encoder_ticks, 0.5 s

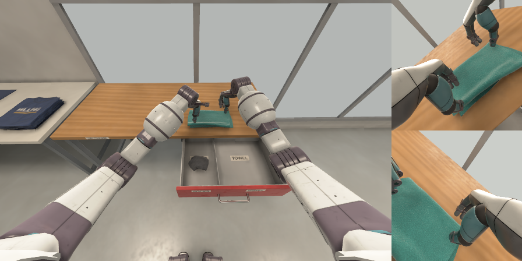R joints 62 20 -28 70 31 -73 6, 897 -200 902, -7 -2 -100, 97 21 -8, 50, tips 21 23 153, 30 93 155, 6 93 154. L joints 58 15 -42 87 21 -81 31, 801 1 904, -6 1 -100, -98 17 6, 45, tips 22 -26 153, 30 -91 154, 6 -93 155. Torso joints 527. Base. Head 0 49. Camera 157 0 1500, 66 0 -75, 0 -100 0
2750,2272,1729,2843,2400,1218,2116,50,21,23,153,30,93,155,6,93,154,2712,2213,1568,3033,2291,1128,2400,45,22,-26,153,30,-91,154,6,-93,155,527,0,0,2048,2048,2602

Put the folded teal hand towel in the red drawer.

2750,2272,1729,2844,2400,1218,2116,50,21,23,153,30,93,155,6,93,154,2816,2158,1585,2804,2353,1220,2269,50,22,-23,153,30,-93,154,6,-93,154,527,0,0,2048,2049,2602
